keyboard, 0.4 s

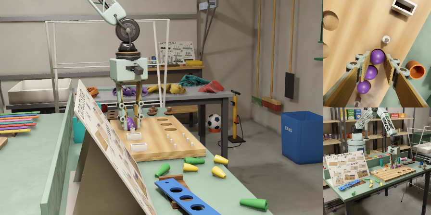R -123 343 1387, 0 100 0, -90 0 -44, 38. Base. Camera 396, 0 20 98, 100 2 0

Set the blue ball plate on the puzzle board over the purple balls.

> r8 z10
